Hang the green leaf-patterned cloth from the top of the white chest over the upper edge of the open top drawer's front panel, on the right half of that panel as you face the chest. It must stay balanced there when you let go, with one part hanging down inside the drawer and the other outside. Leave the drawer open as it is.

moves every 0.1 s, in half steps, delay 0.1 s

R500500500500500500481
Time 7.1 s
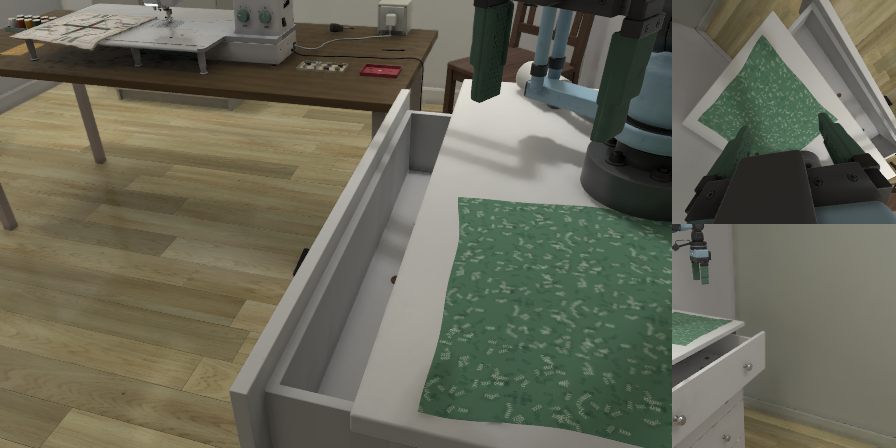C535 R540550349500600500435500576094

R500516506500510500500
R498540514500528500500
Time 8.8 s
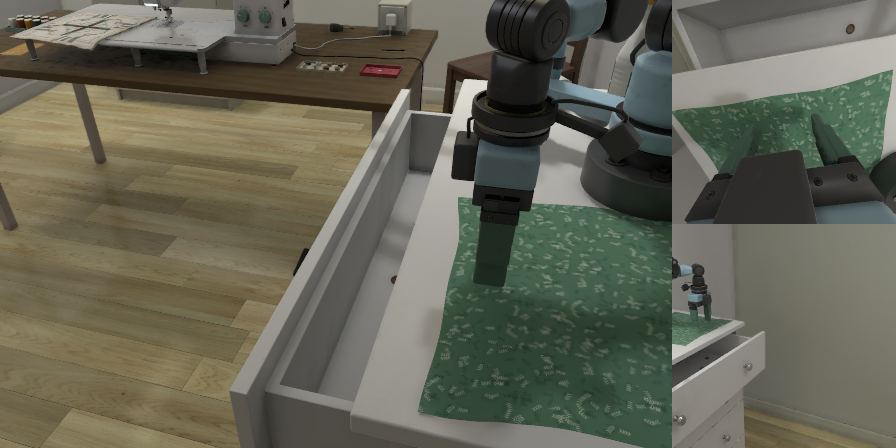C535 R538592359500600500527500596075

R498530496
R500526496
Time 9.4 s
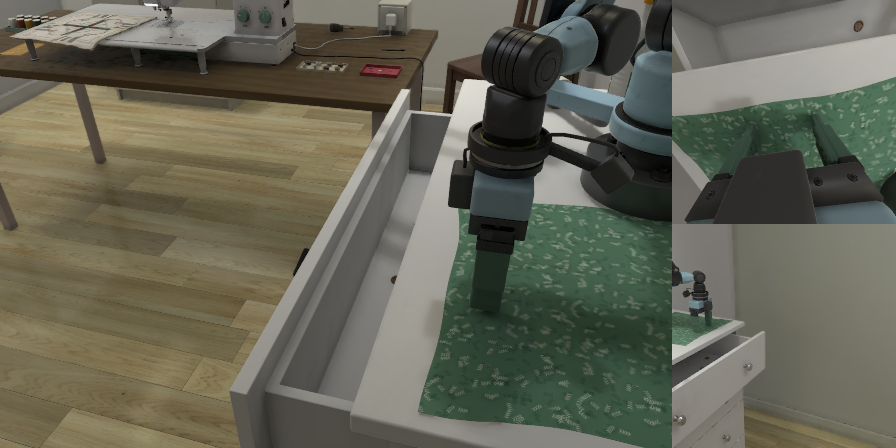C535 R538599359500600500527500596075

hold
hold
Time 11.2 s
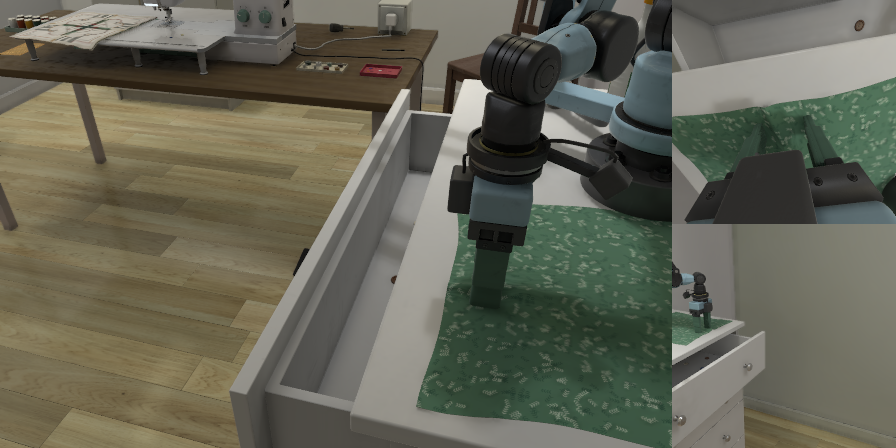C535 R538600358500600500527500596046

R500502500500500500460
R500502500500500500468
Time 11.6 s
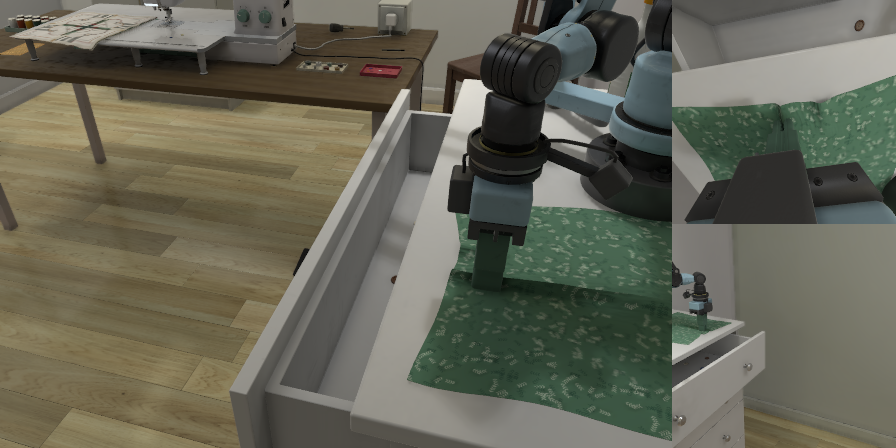C535 R538600358500600500527500596002

hold
R500500500
R500496500
R500482500
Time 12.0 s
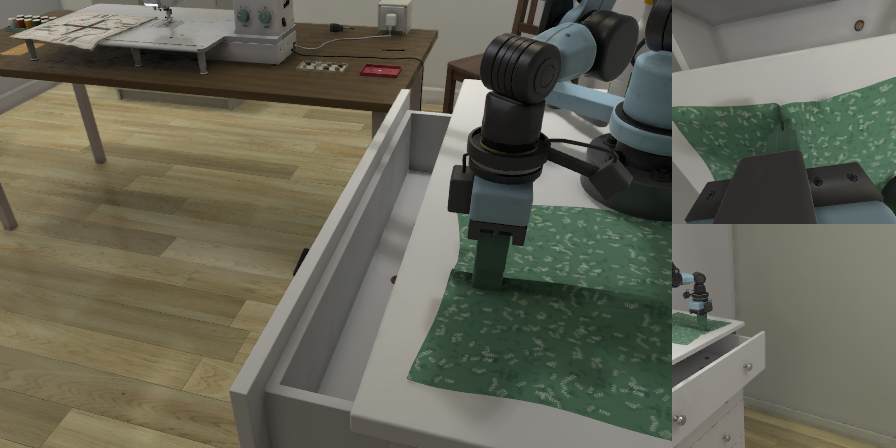C535 R538600359500600500527500596002

R500464500
R496444502
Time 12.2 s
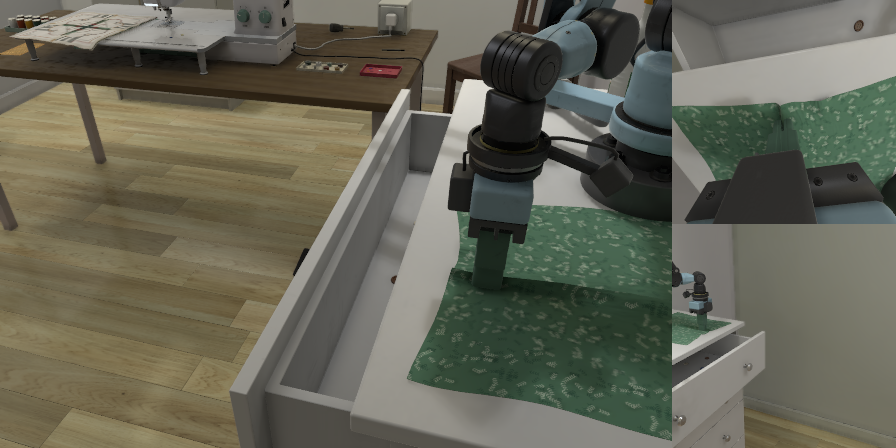C535 R538599358500600500527500596002

R492432504
R488430508
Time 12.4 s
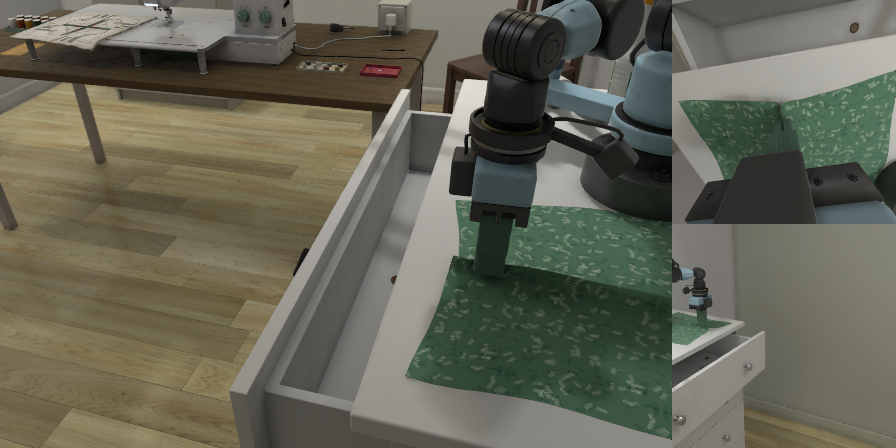C535 R538594359500600500527500596002

R486438508
R490462506
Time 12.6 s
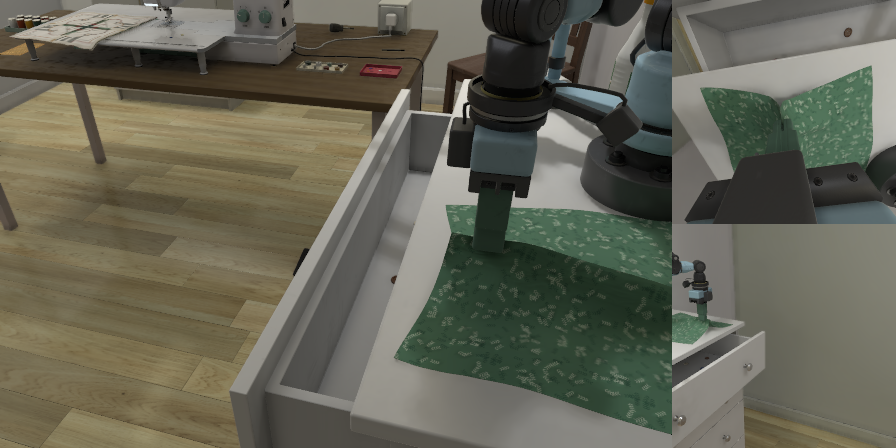C535 R537586359500600500527500596002

R494484502
hold
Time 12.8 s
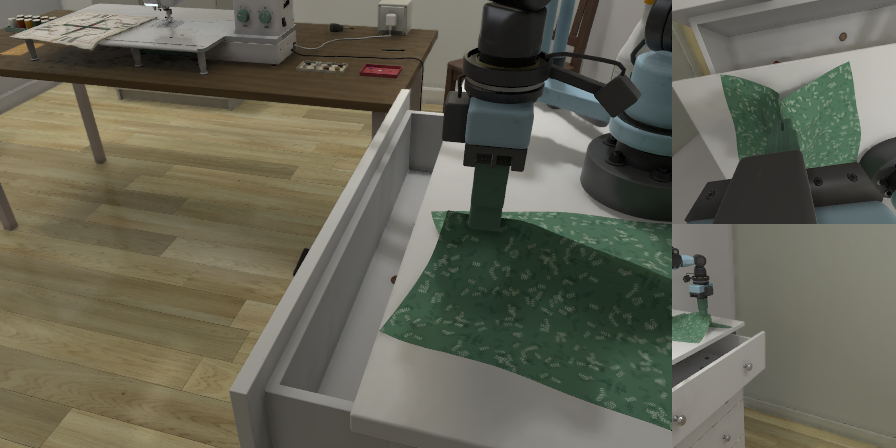C535 R535582360500600500527500596002

hold
hold
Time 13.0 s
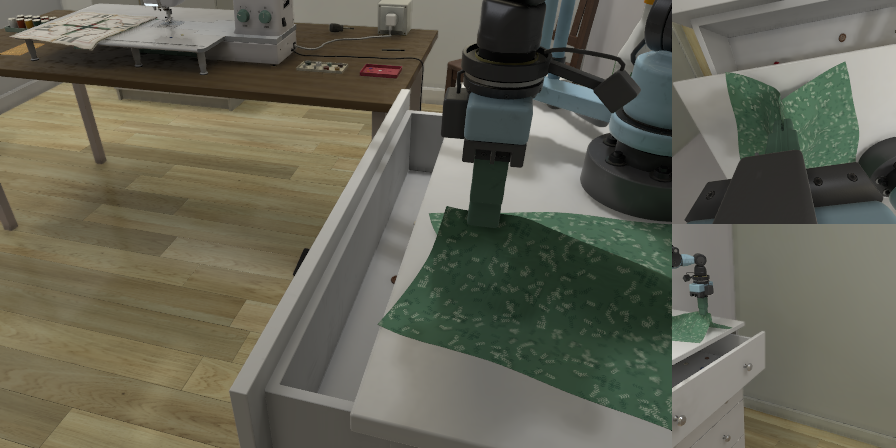C535 R535581360500600500527500596002

hold
R482480509
R459458517
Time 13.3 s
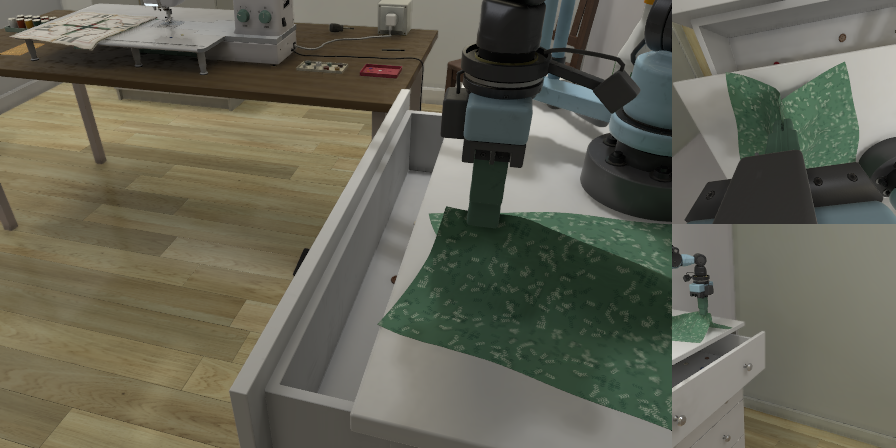C535 R535581360500600500527500596002

R439442524500502500500
R431440528
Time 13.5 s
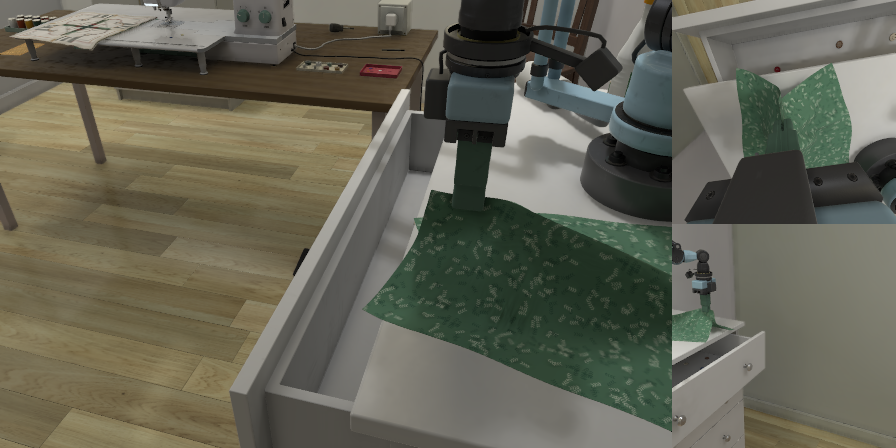C535 R528575363500600500527500596002

R421446533
R417454535
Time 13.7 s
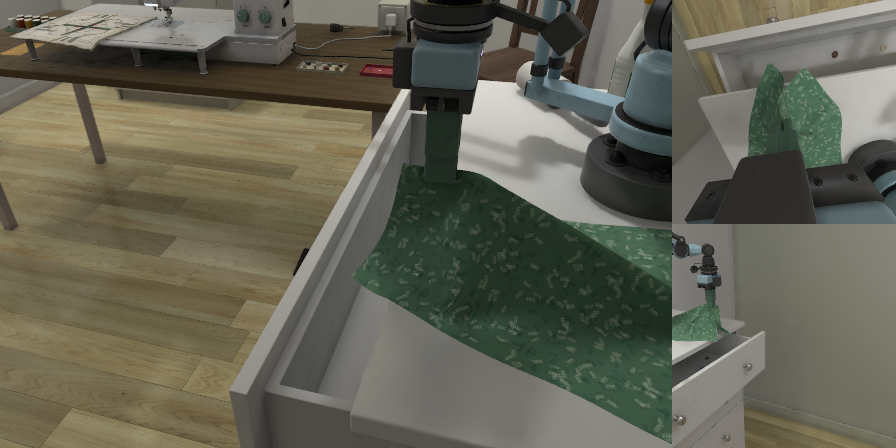C535 R523570365500600500528500596002

R411464537
R409474537
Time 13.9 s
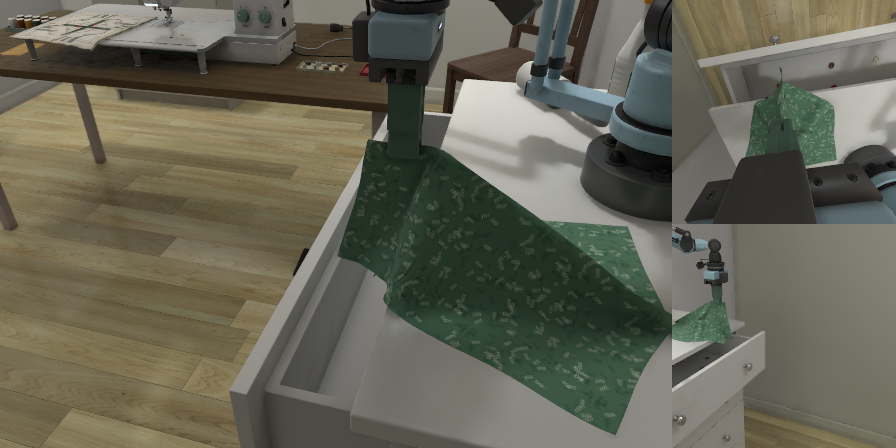C535 R514566368500600500527500596002

R407484539500502502500
R407490537
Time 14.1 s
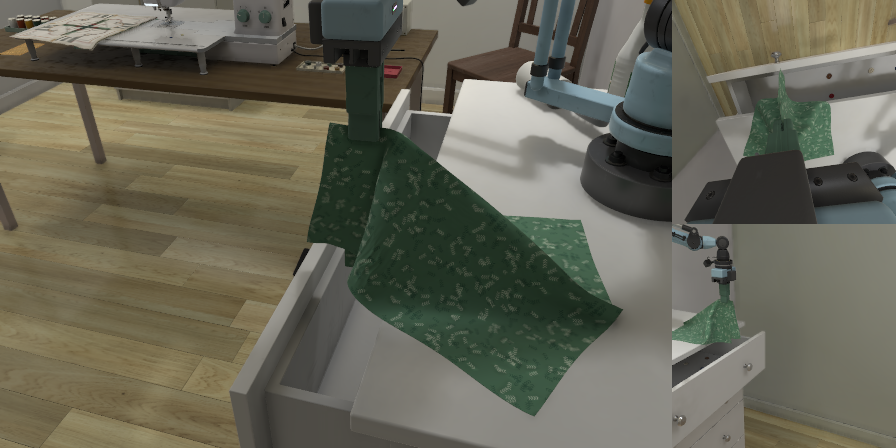C535 R505563372500600500528500596002

R403498537
R405508535
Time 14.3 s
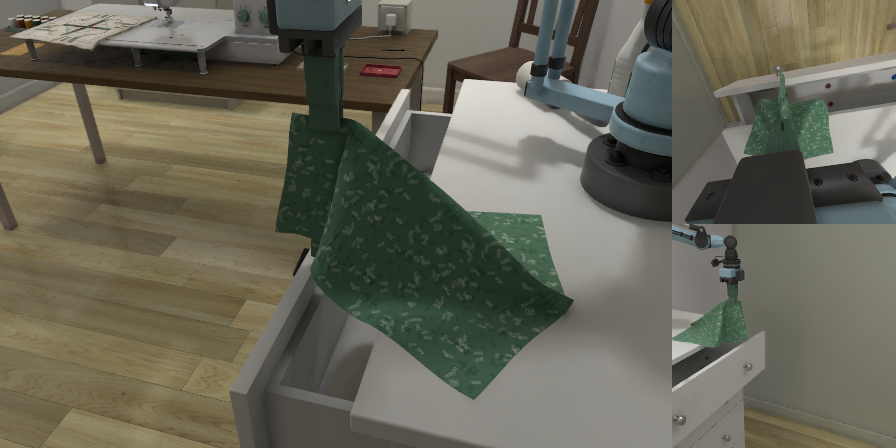C535 R496562376500600500528500596002

R407520533500500500500
R409530529500500498500
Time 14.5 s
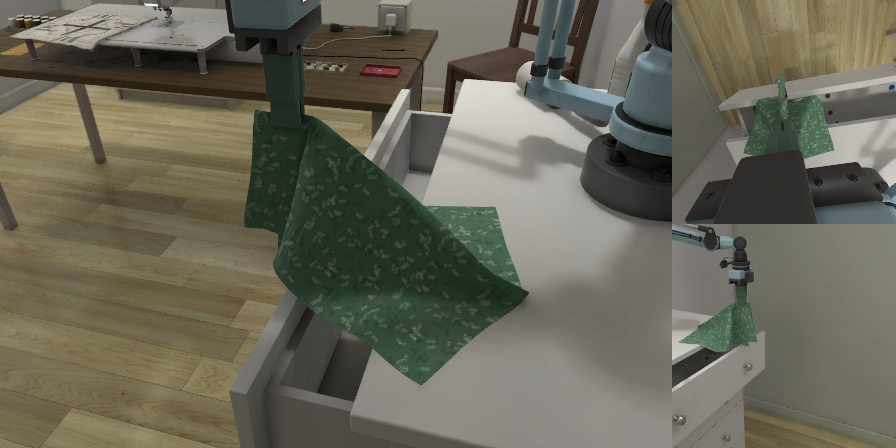C535 R484564380500600500528500596002

R413542527
R417554523500500498500
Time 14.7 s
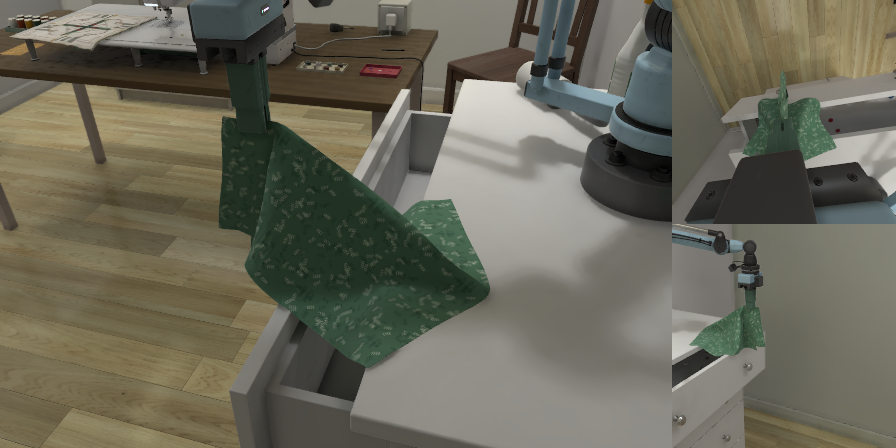C535 R475568383502600500528500596002

R427566520498500496500
R439576518498500494500
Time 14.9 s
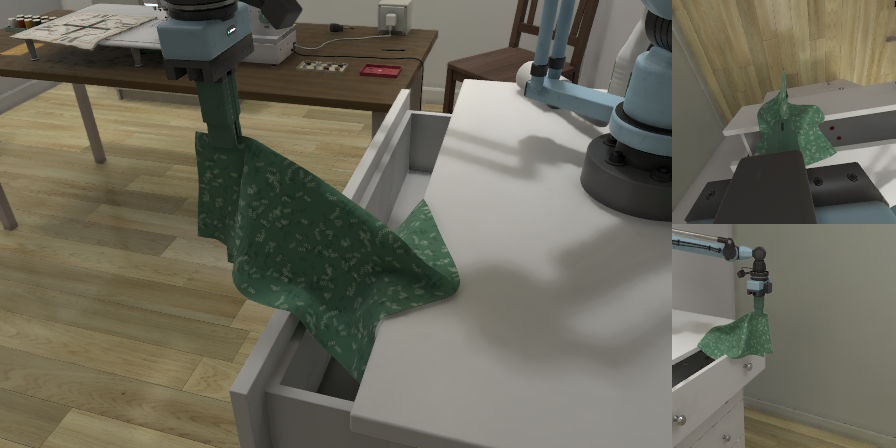C535 R469573385503600500528500596002

R453588514498500494500
R464594511498500496500
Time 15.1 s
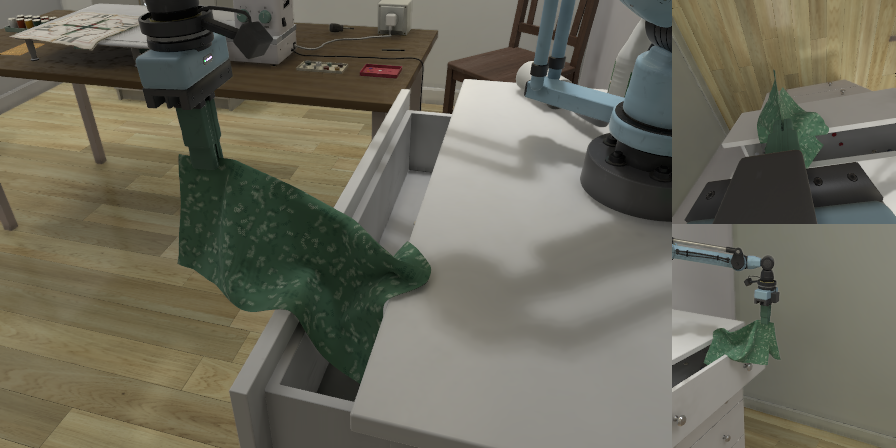C535 R463580386505600499528500596002

R478598507498500496500
R488600504498500496500
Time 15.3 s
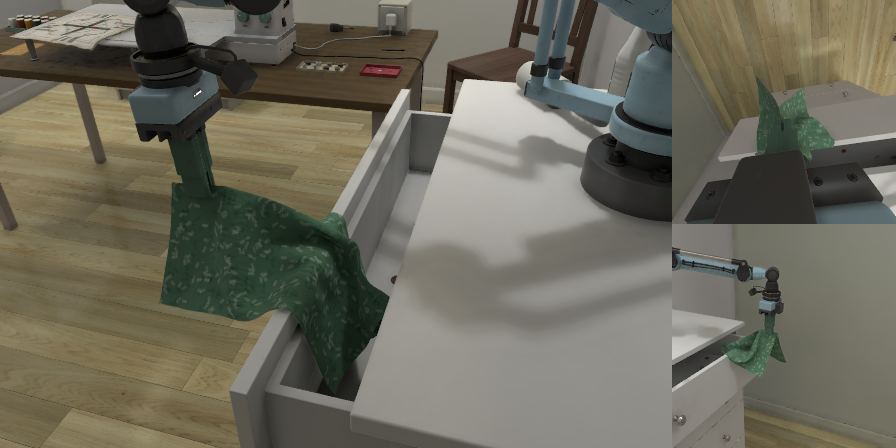C535 R460590388507600498528500596002

R500598498498500496500
R510596496498500496500
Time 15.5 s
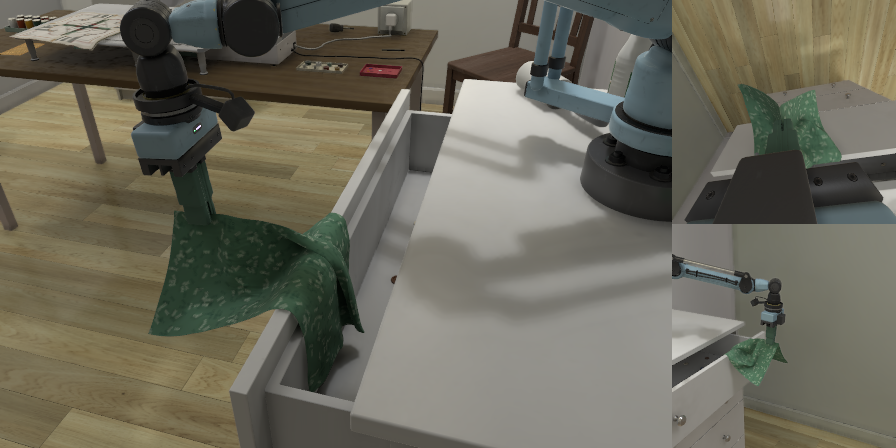C535 R459603388508600497528500596002

R518590493
R524582491500500496500
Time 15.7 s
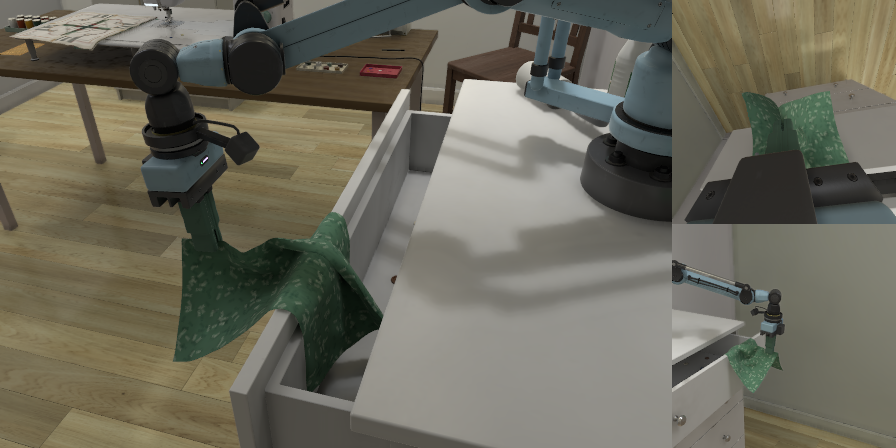C535 R460610387509600497528500596002

R530572491
R532564491
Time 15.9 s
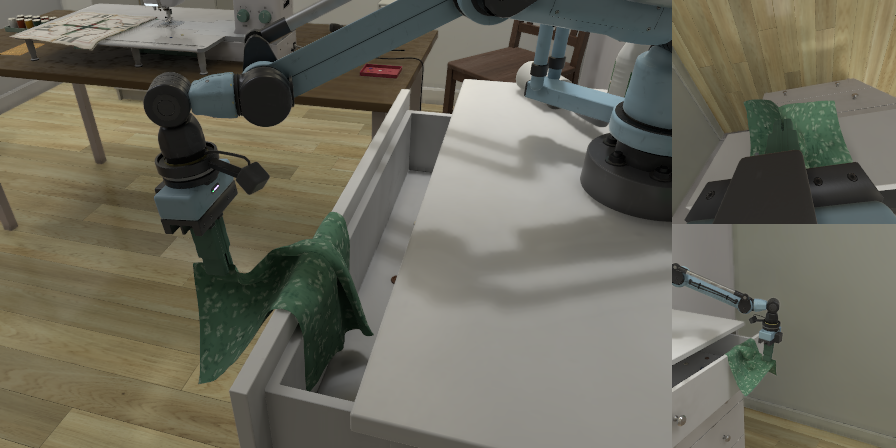C535 R463618386511599497528500596002

R530552491
R526540493498500498500
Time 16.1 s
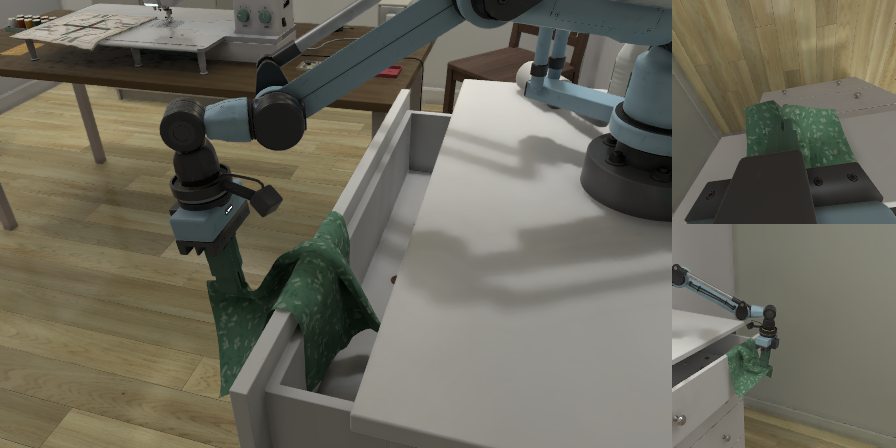C535 R467625385511599497528500596002

R516524497
hold
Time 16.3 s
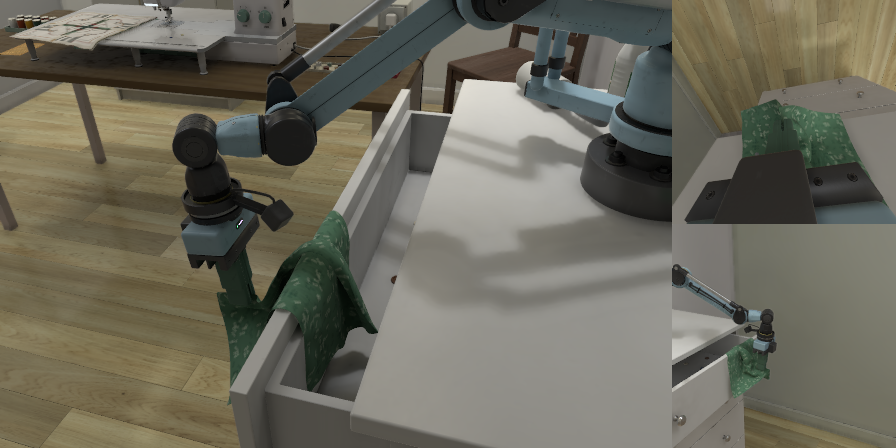C535 R469628385511599496528500596002

hold
hold
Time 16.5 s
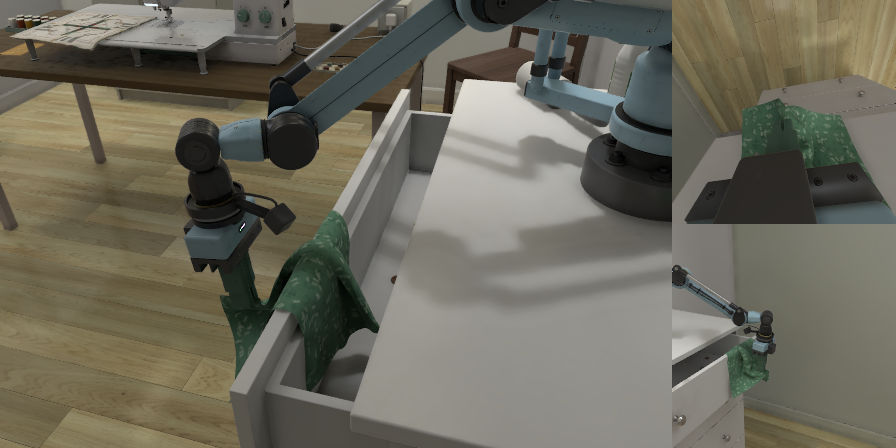C535 R469628385512599496528500596002

hold
hold
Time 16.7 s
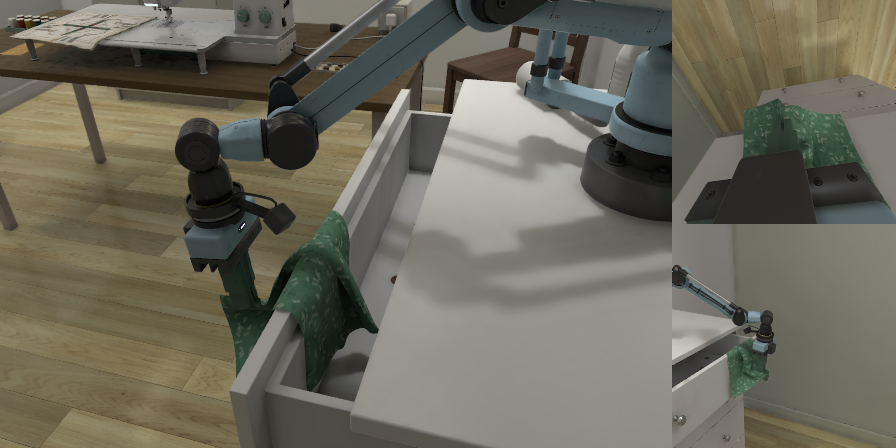C535 R469628385512599496528500596002

hold
hold
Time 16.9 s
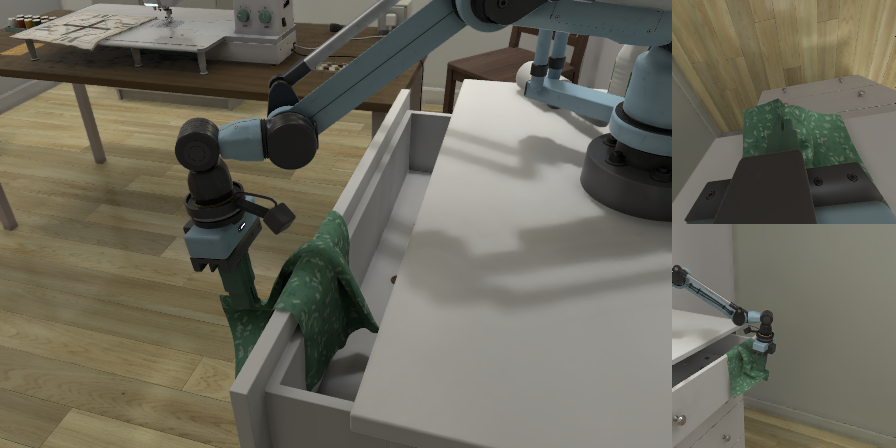C535 R469628385512599496528500596002

hold
hold
R500500500500500500538
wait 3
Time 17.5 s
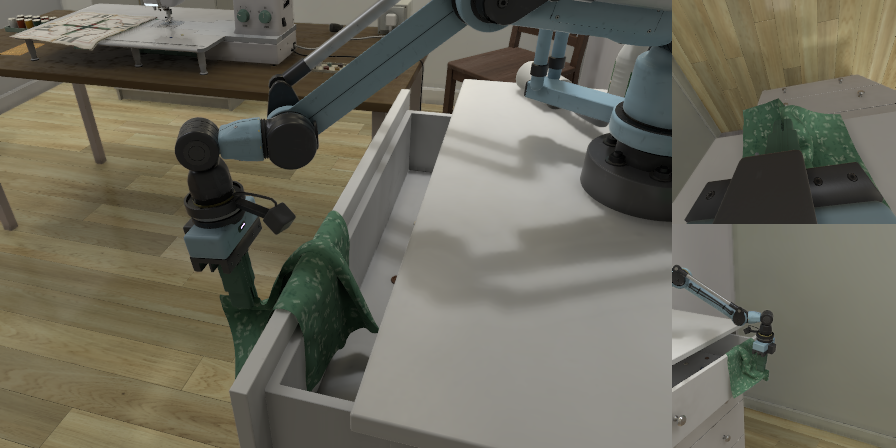C535 R469628385512599496528500596002

hold
hold
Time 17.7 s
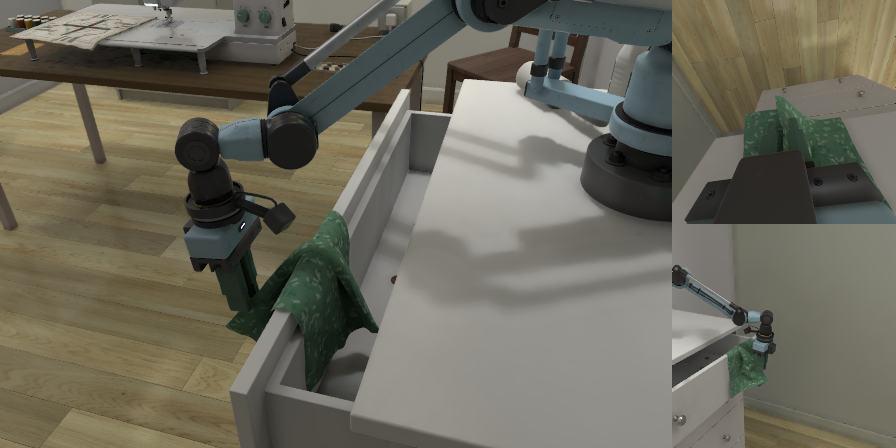C535 R469628385512599496528500596023

hold
hold
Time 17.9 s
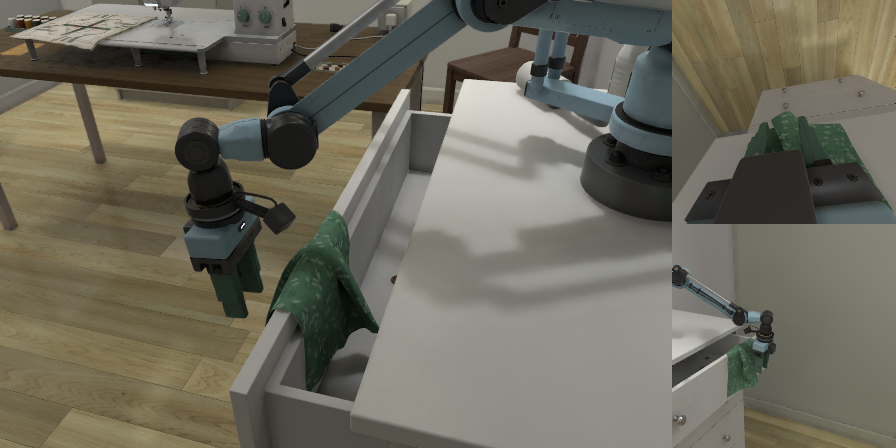C535 R469628385512599496528500596040

R498496500500500500520
R492476502502500502500
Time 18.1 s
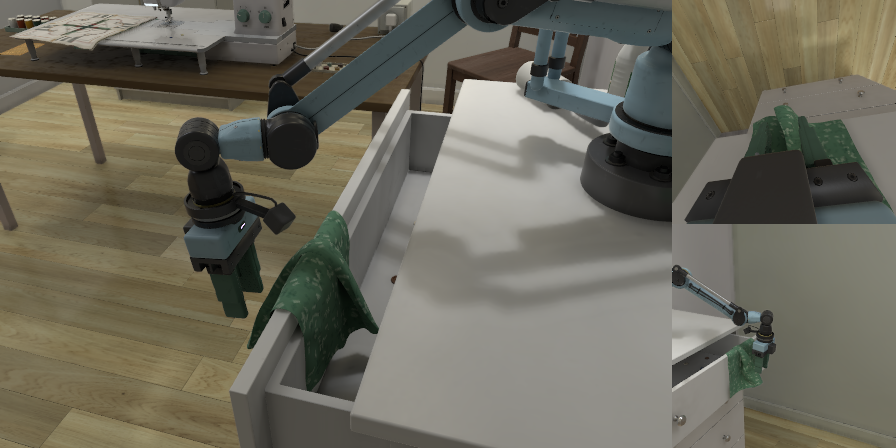C535 R469628385512599496528500596047

R484454503
R478430507502500504500
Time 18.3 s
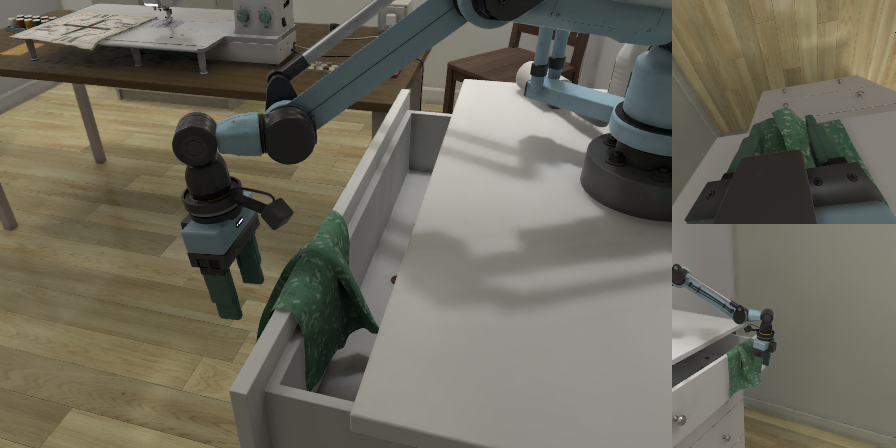C535 R468624385511599497528500596060

R474416509502500506500
R476406507
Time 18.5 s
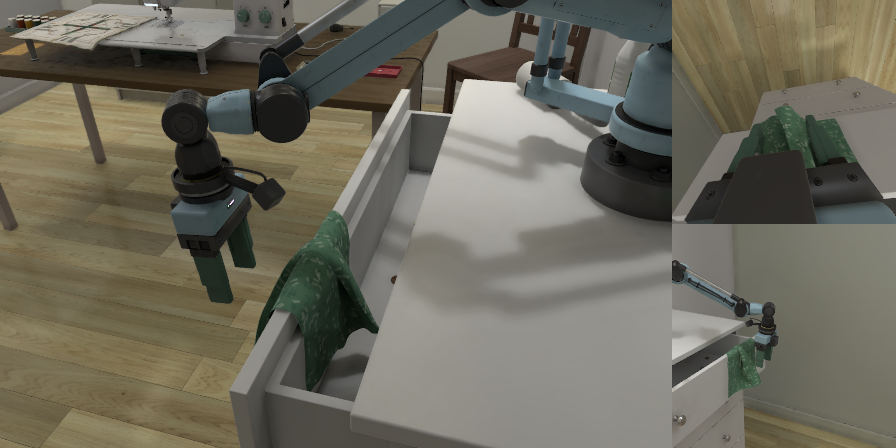C535 R466618386510600497528500596060

R480410505500500504500
R486422506500500504500
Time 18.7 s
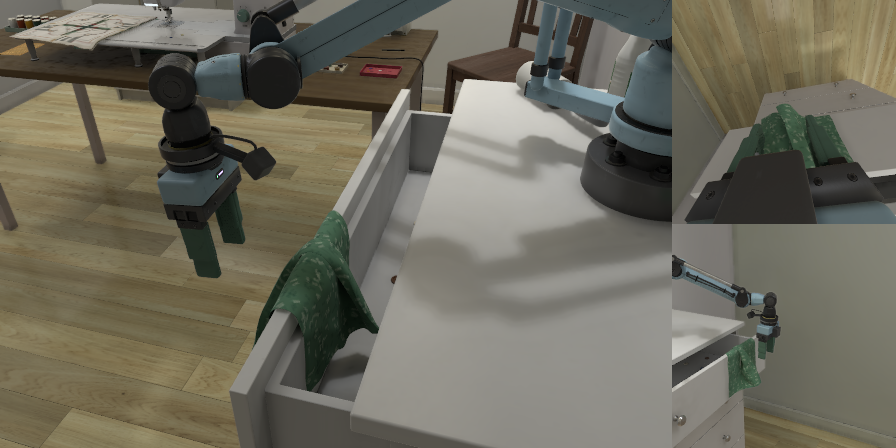C535 R463606386508600498528500596060

R490440504502500504500
R494468502
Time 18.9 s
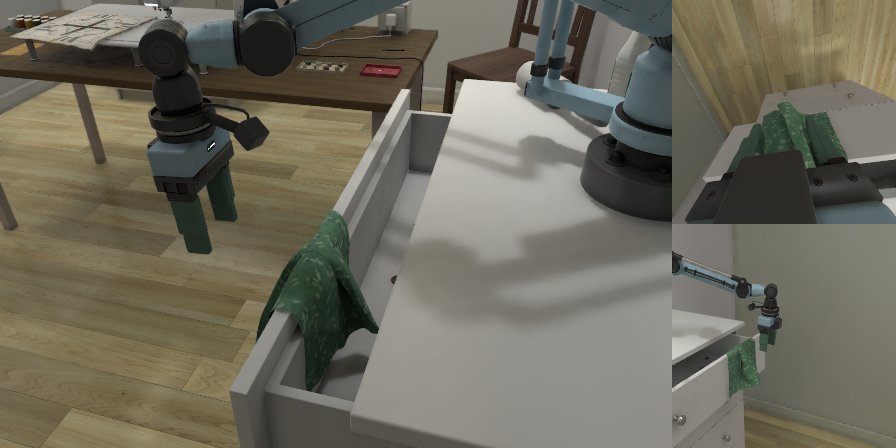C535 R462600387506600498528500596060

R498488500
hold
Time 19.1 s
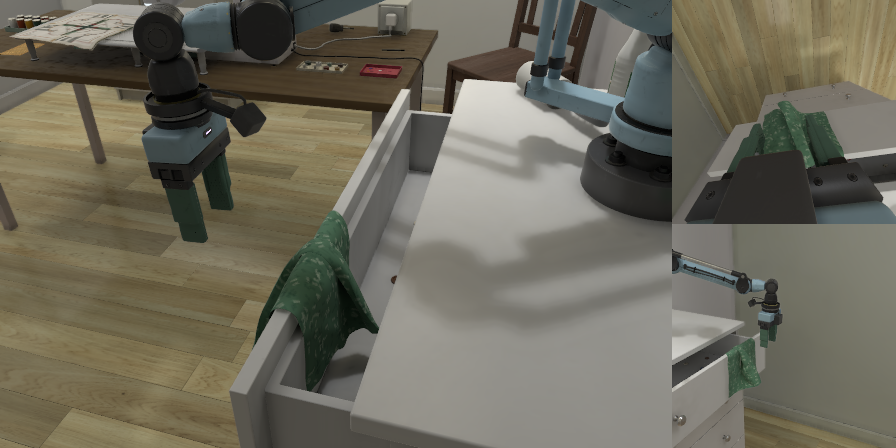C535 R461598387506600499528500596060

hold
hold
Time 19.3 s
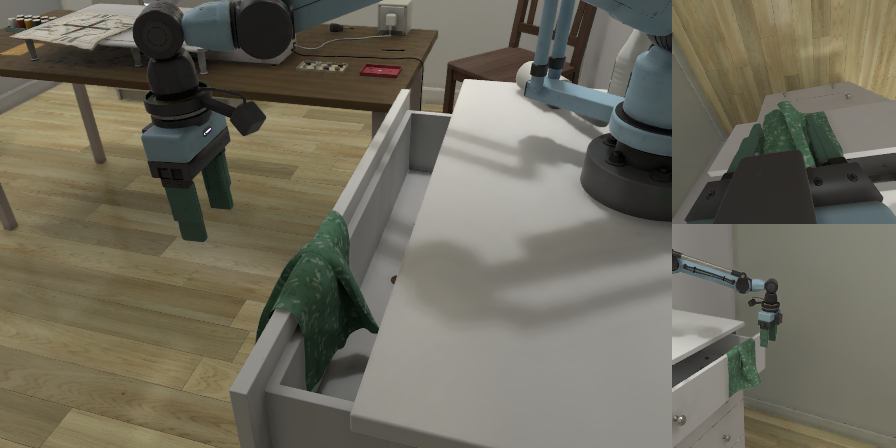C535 R461598387506600499528500596060

hold
hold
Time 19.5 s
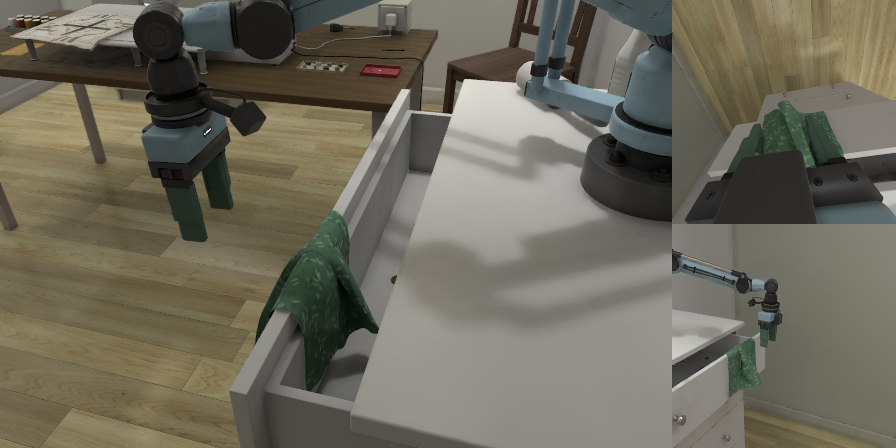C535 R462598387506600499528500596060

hold
hold
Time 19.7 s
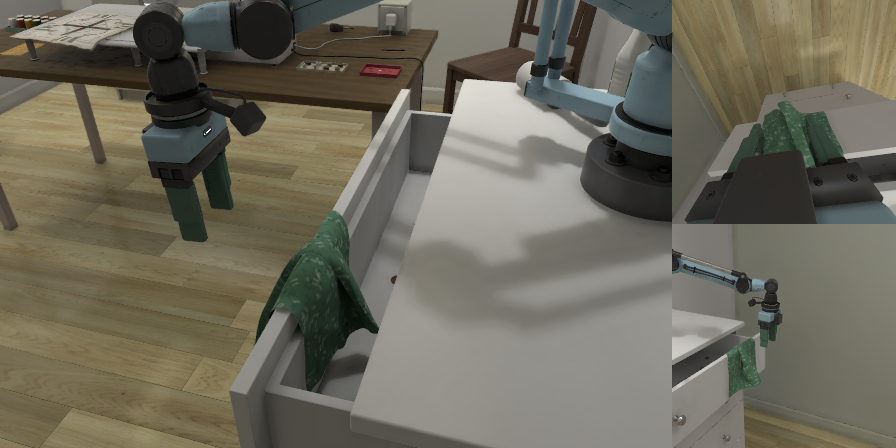C535 R462598387506600499528500596060

hold
hold
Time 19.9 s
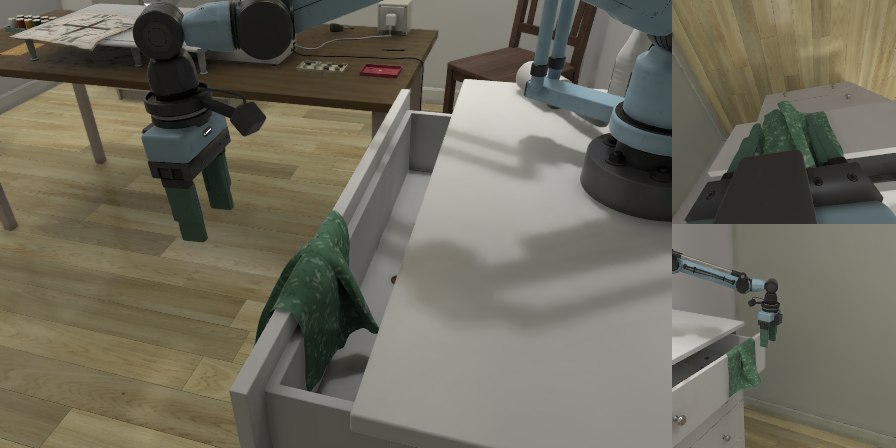C535 R462598387506600499528500596060

done
